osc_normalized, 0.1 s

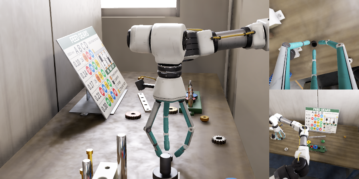R 649 -172 919, 0 0 -100, -100 8 0, 36, tips 0 -25 199, 21 13 200, -21 12 199. Base. Camera 1200 429 1324, -57 -77 -28, -80 60 -1

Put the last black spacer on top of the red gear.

[-0.002, 0.000, -0.022, 0.000, 0.000, 0.000, 0.58, 0.000, 0.000, 0.000, 0.000, 0.000, 0.000, 0.000, 0.000, 0.000, 0.000, 0.000, 0.000]
